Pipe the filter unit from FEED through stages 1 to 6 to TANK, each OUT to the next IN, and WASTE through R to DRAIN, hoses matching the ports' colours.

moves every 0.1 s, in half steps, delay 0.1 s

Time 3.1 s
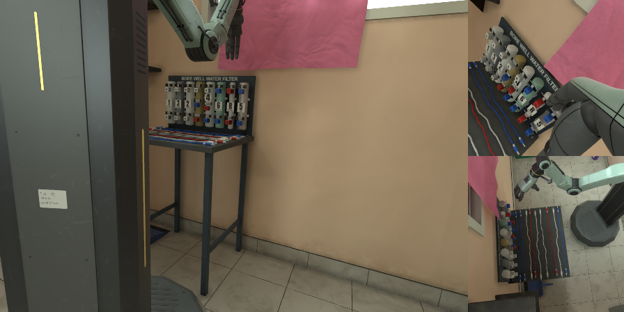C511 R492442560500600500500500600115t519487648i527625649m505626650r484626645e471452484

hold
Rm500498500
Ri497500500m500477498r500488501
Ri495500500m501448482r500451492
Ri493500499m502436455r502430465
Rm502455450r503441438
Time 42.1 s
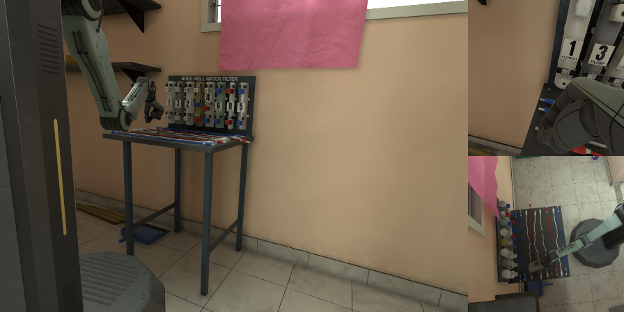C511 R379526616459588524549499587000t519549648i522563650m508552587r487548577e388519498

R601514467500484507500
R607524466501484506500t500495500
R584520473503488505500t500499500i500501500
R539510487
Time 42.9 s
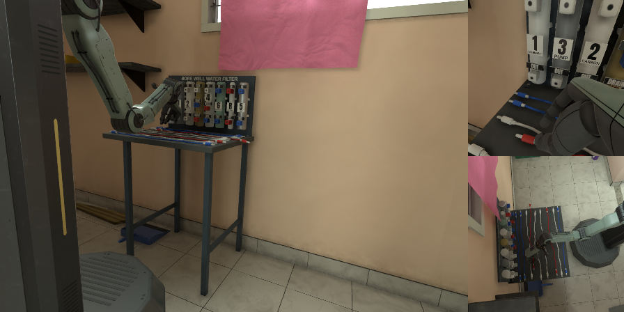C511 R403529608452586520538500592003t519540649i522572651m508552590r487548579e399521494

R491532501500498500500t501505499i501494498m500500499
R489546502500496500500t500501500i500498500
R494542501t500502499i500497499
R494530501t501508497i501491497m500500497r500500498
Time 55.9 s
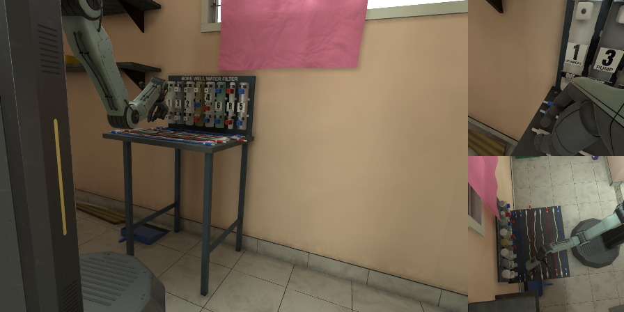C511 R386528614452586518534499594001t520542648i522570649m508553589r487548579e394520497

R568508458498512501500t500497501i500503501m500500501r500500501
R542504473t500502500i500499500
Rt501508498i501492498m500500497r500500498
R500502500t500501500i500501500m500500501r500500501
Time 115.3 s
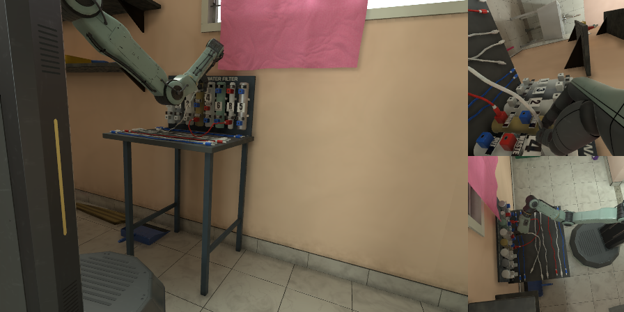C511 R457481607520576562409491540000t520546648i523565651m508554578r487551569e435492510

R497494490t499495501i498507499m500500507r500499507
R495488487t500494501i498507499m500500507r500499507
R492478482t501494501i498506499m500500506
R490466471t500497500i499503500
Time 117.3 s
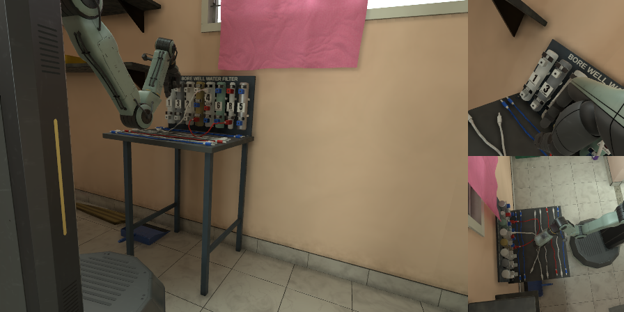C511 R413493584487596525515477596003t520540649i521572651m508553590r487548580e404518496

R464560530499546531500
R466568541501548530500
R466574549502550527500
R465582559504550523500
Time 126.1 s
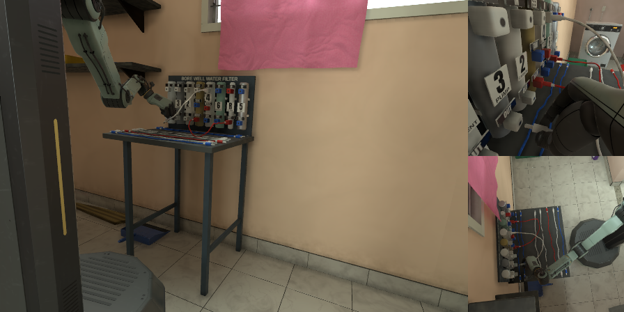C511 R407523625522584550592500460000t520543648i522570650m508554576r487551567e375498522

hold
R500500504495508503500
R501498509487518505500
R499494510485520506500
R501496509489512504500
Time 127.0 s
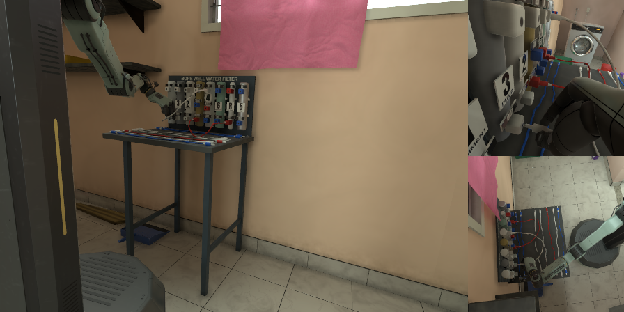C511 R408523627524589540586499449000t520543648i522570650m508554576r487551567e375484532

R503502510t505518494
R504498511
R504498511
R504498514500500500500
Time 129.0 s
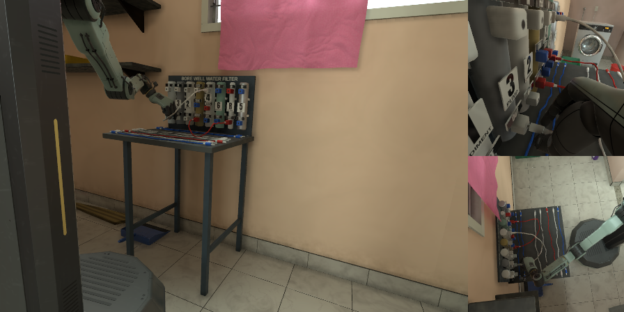C511 R408523627522585547590500457007t519539648i522574650m508554577r487551568e375495525

Rm500498509r500499506
R500500500r500499506
Rm499501504r500499505
Rm500500503r500499504
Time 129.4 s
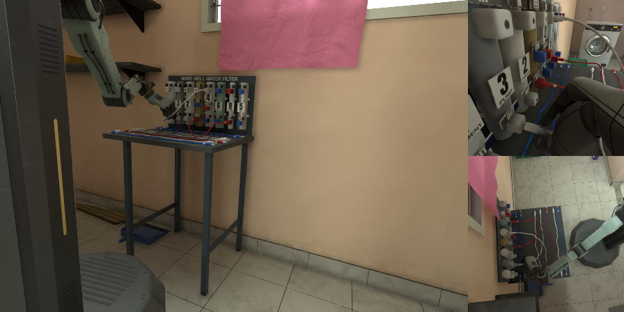C511 R408523626522584550591500460007t519538648i521575650m508552586r487549577e375497523

Rm500500503
Rt500501501i500497500
R499498498t500504501i501494500
Rt500504500
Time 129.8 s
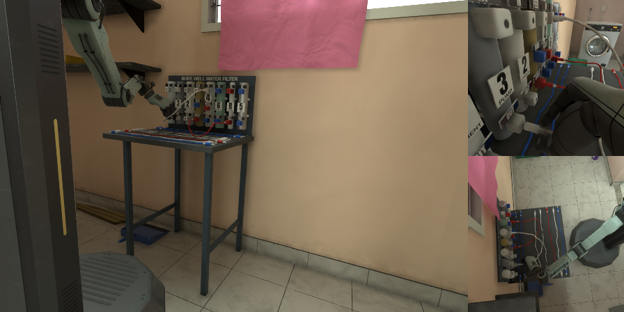C511 R408523626522584550591500459005t519539649i521573650m508553589r487548579e375497523

Rt500506500i501494500
R499500503t500506500i500494500
Rt500505500i500494500
R499500503t501505498i501494498
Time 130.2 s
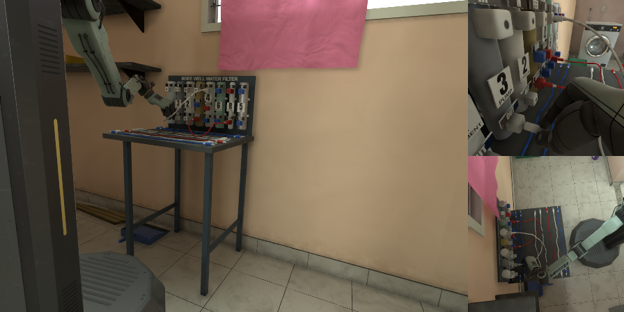C511 R408523626522584550591500459000t519544650i521568651m508553589r487548579e375497523

R500500504t503519493i504480492m500500498r500500498
R501500509t504532487i506468486m500500496r500500496
R501498513t505536484i507464482
R501496518m500500496r500500496
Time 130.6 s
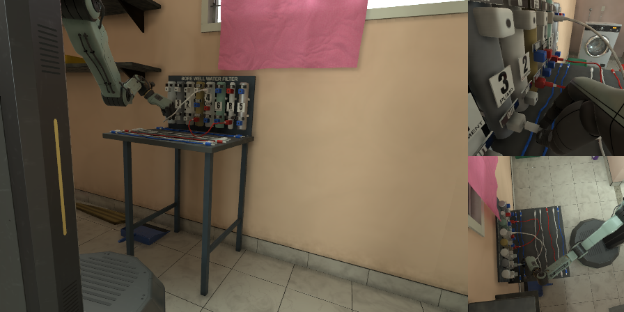C511 R407523627523584549591500459000t518546649i522567651m508553586r487548576e375496524

R503498521i507464482m500500496r500500497
R503498526m500500496r500500497
R504498530m500500496r500501497
R503498533
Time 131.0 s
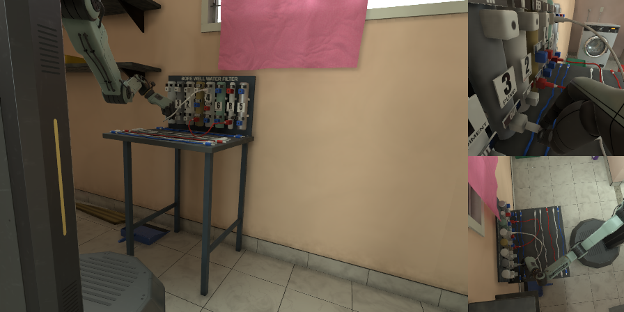C511 R408523628523584549591499458000t517547648i522568651m508553581r487549572e375493526

Rm500500496r500501497
hold
Rm500501497r500501497
hold
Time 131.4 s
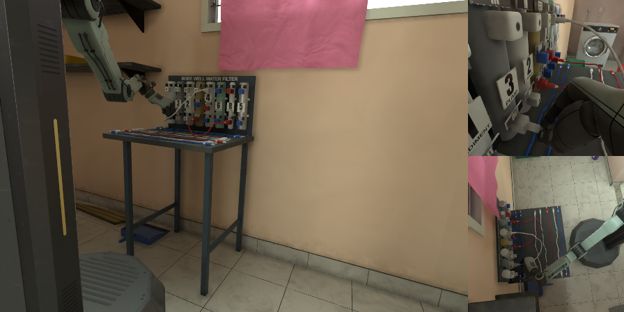C511 R408523628523584548591499458000t517548648i521568651m508553577r487550569e375492527

hold
R502502515t507533485r500501499
R502502503
R503502498
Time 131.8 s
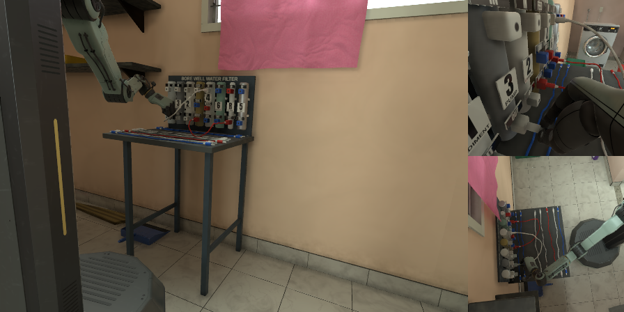C511 R408523628523584549591500458000t517548648i521568651m508554576r487551567e375494526

R503502494
R501502495
hold
hold
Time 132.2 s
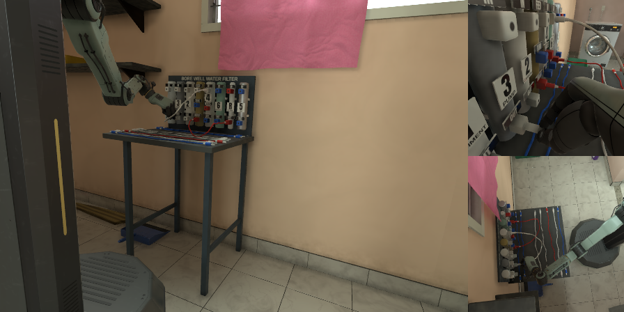C511 R408523627522584550591500459000t518547648i522567651m508554576r487551567e375496525

hold
Rt505530487i506466484m500500501r500500501
R500500496t503516494i503481492m500499506r500498505
R499500494t502500499i500498498m500500507r500497508
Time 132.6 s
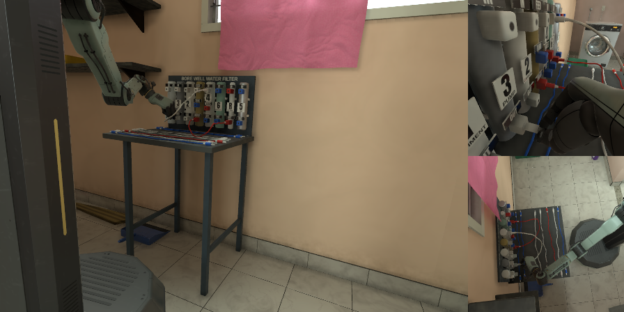C511 R408523627522584550591500459000t518546649i522567651m508553578r487551569e375496524

R498498492t501494500i499505499m500498510r500499507
R494484485t501494500i499505499m500500508r500499507
R489466476t500495500i499505500r500500505
R479450468t500498500i500502500
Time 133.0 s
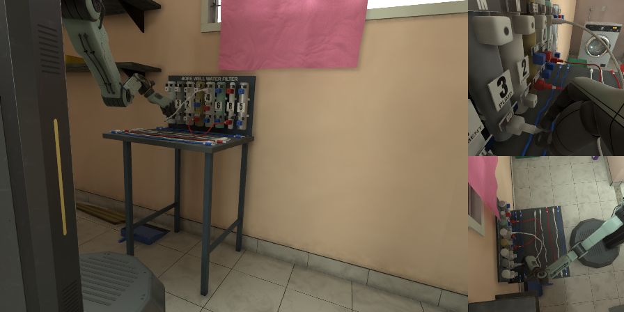C511 R407519624522584550591500459003t520540649i521572650m508553589r487548578e375498523

R468450468503500501500
R443490485512500505500t500501500
R419540503518502508500
R410572515518502508500
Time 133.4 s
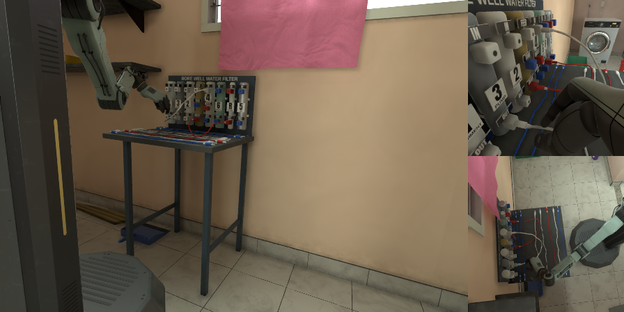C511 R395517621520580557591506459003t520540649i521572650m508553589r487549579e370501519

R416574518517502509500
R450546510511500507500
R485514502505500504500
hold
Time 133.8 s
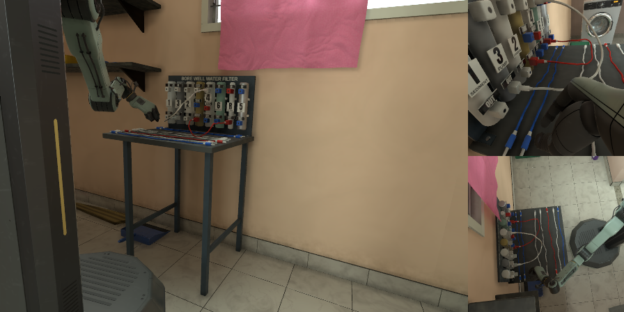C511 R383527624517576563590514459003t520540649i521572650m508553589r487549579e365503516

hold
R506512518
R514522536
R518526540
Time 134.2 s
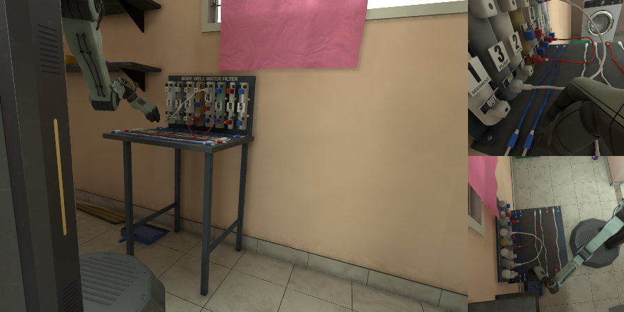C511 R385530628517576563590514459003t520540649i521572650m508553589r487549579e366500519

R520524539
R517522538
R515520538
R512524525
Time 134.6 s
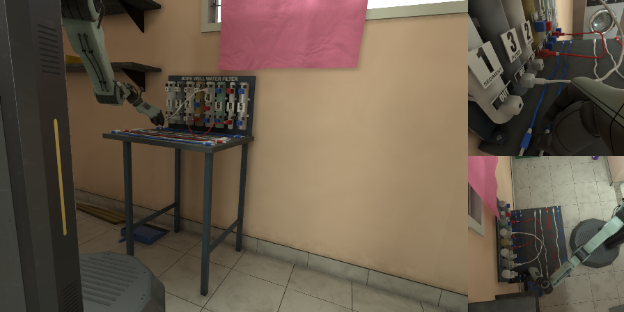C511 R388535636517576563590514459003t520540649i521572650m508553589r487549579e367492526

R506524510
R500516496
R494504485
R486500469
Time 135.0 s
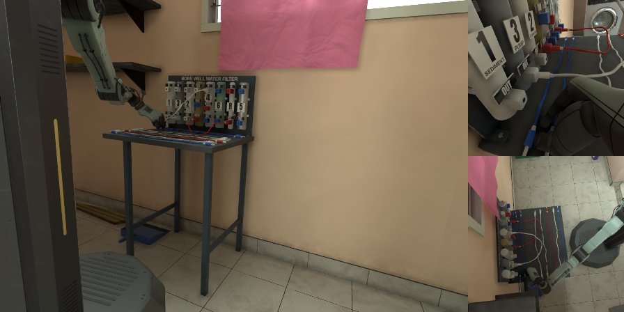C511 R389539636517576563590514459003t520540649i521572650m508553589r487549579e367493526

R481500455
R478500450
R478500450t500502500i500499500
R483502462t501510497i501491497m500499498r500500498
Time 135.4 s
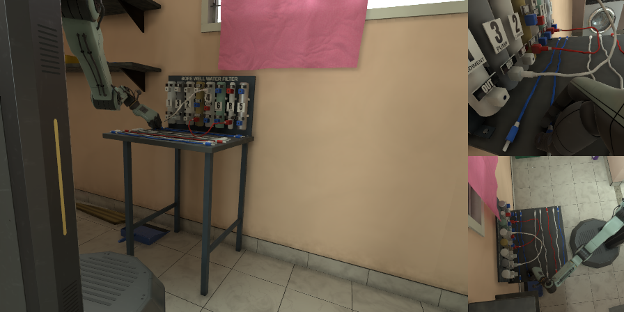C511 R384538626516576563590514460003t520541649i521572650m508553589r487549579e366503516

R488502472t499500500i499500500m500499501r500500501
R492500482t499497501i499502501
R496500489
R497500495
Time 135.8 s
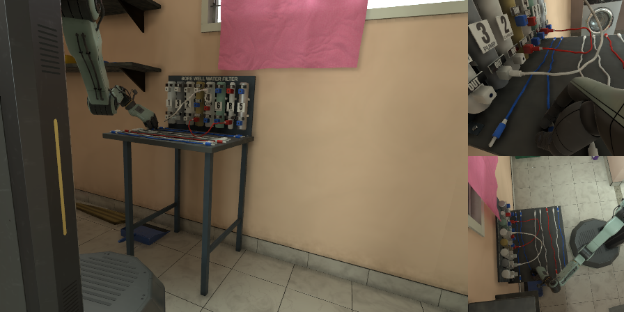C511 R382539621517576563590514459001t519541649i521571650m508552590r487549580e366506513

hold
hold
hold
R502478499
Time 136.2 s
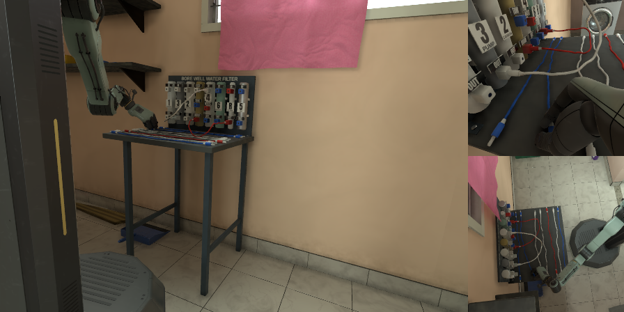C511 R382539621517576563590514459002t519540649i521572650m508552590r487549580e365506513

R507454496498498501500
R523434484497492502500
R539426471496488500500
R550424462495484499500
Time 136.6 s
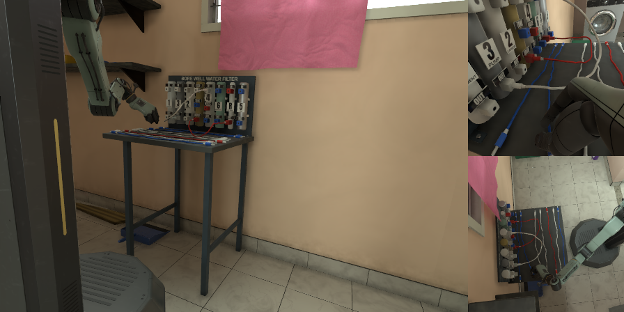C511 R386526617513577562592514464002t519540649i521572650m508552590r487549580e368508511

R558426457493480500500
R564426454492476498500
R570420448494474494500
R574416444495472491500
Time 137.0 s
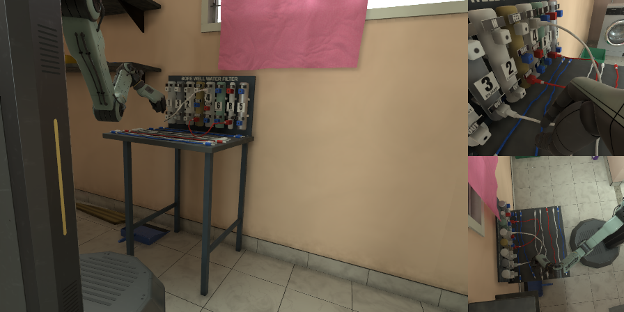C511 R400509607503580560597511480002t519540649i521572650m508552590r487549580e376513507

R574416444495472487500
R575416445495472484500
R575420445493470481500
R579424445493468476500
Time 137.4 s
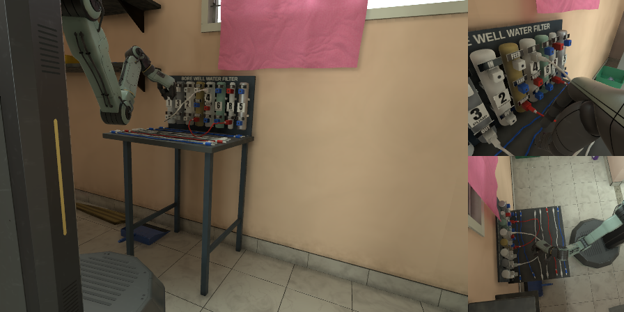C511 R416491594499583556600499503002t519540649i521572650m508552590r487549580e385514506

R587432447490468471500
R596444450486466469500
R600458454480466465500
R606476460476466463500
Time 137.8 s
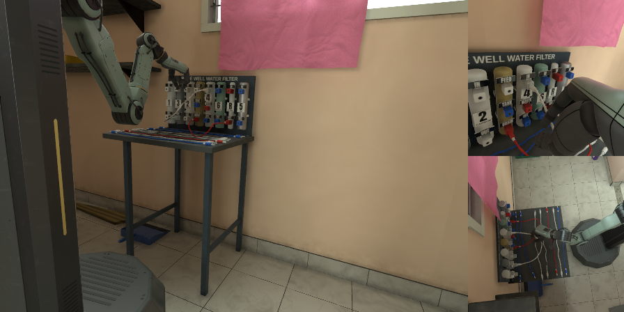C511 R436478583505588548593479530002t519540649i521572650m508552590r487549580e398513506

R610496467475466464500
R613516472471466466500
R612536482470468471500
R607552489471470478500
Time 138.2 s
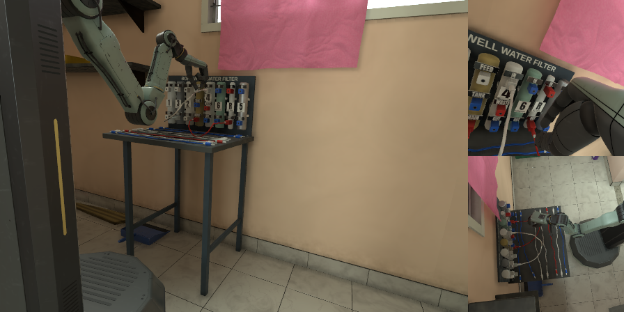C511 R461481576517594530575467558002t519540649i521572650m508552590r487549580e413513500

R604564496475472484500
R599572500476474491500
R596580502478478494500
R594582503482480497500
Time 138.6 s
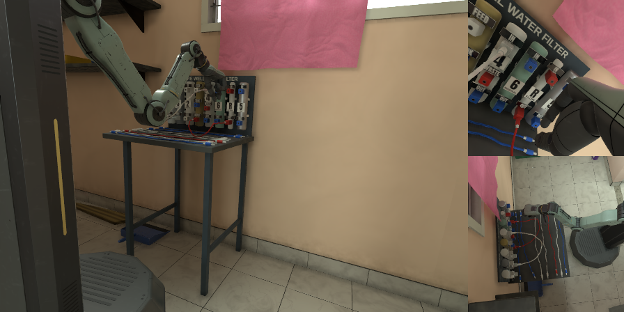C511 R484496574520597516559475577002t519540649i521572650m508552590r487549580e423513494

R593584504485480502500
R594582506488480503500
R595582505492482502500
R592582503493486504500
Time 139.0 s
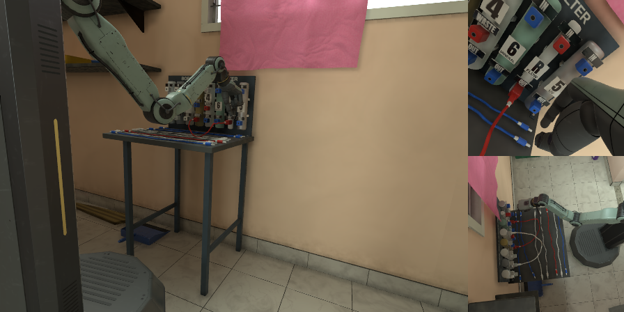C511 R505514575517598508547485587002t519540649i521572650m508552590r487549580e433509491

R587578503496488505500
R577570502500490504500
R547542501
R513514502
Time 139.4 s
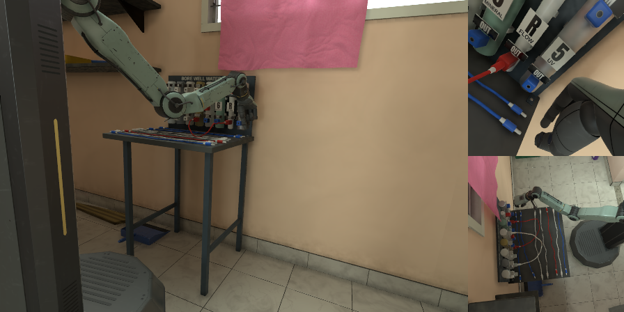C511 R521528574512599508541488591002t519540649i521572650m508552590r487549580e442503490

hold
hold
hold
hold
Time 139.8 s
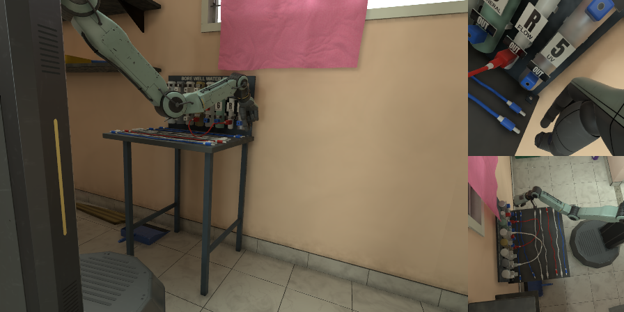C511 R520528575513599508541487590002t519540649i521572650m508552590r487549580e441504490

hold
R499502503
hold
hold
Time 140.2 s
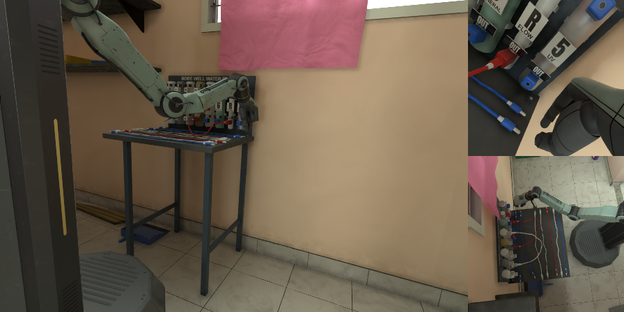C511 R520528575513599508541487590002t519540649i521572650m508552590r487549580e441504490

hold
R479506508t500503500i500498500
R459512517t501506499i501496499m500500499r500500499
R452518521t501515495i502486495m500500497r500500497
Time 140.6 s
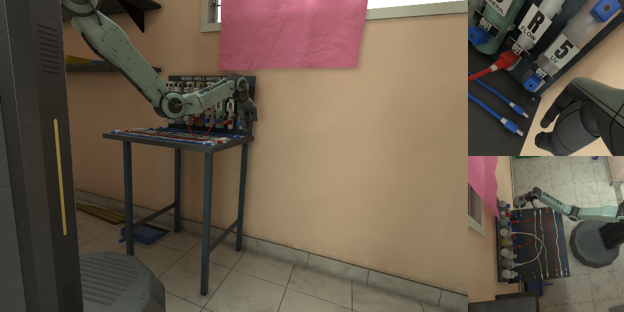C511 R516530577513599508541487590000t519543649i521570650m508552590r487549580e439506491

R452516521t500503499i500497499m500501500r500499500
R454518520498500501500t499496501i499503502
R455518519t500495502r500500501
R467524515
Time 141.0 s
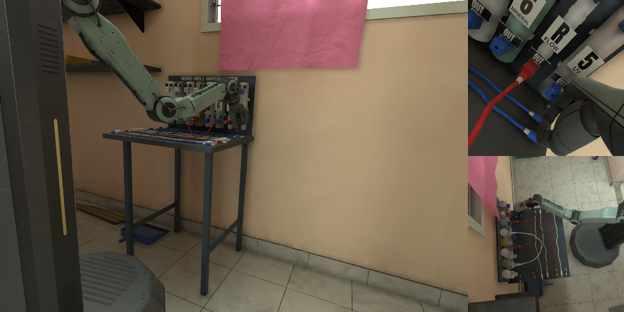C511 R506534581513599507541488590000t519545648i522568650m508553590r487548580e432509491

R480530509
R498522501
R512510493
R517502490
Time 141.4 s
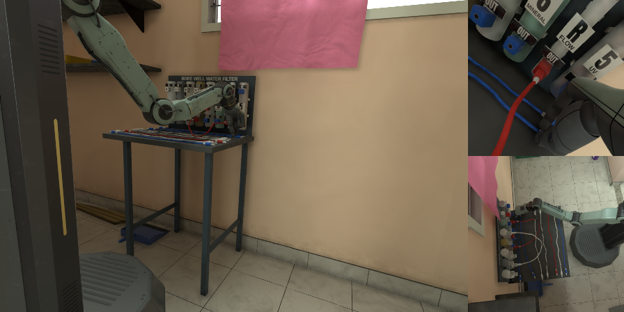C511 R505538582513599507541488590000t520544649i521569651m508553590r487549579e431511491

R518500492499500498500
R523502491493502483500
R528504488485504467500
R527506487480506454500
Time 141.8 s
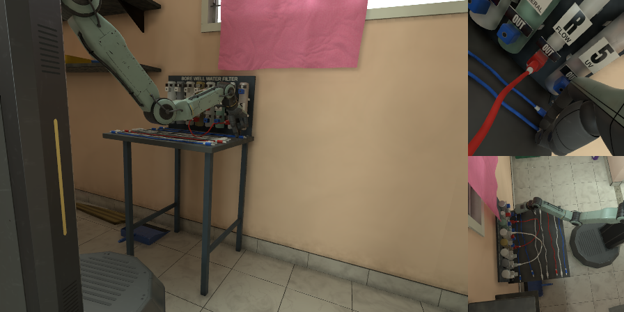C511 R510538579525597502541488591000t520544649i521569651m508553590r487549579e430511491

R527508487478506450500t499499500
R525508490480506456500
R521508492483504463500t499498500
R515506494488504472500
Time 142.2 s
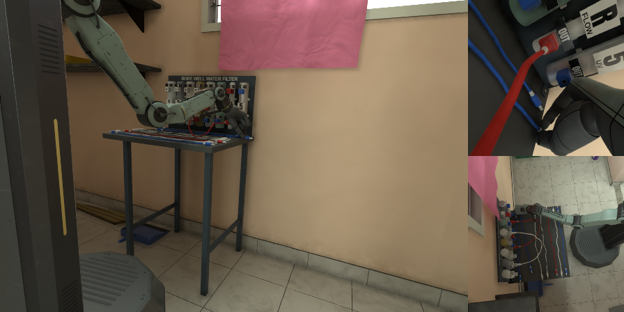C511 R517539576553584487541488591000t519544649i521569651m508553590r487549579e424514491

R509504495492502482500
hold
Rt501501500
R500500500
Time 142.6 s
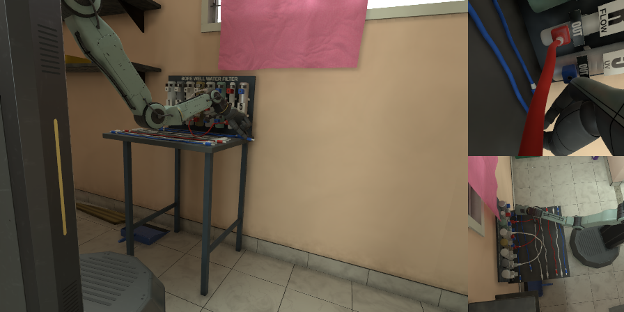C511 R518539576560578484541488591000t519543649i521569651m508553590r487549579e422515491

hold
hold
Rt500499500i500501500
R502500499t500496500i500505500
R513500495503496505500t500492500i499508499
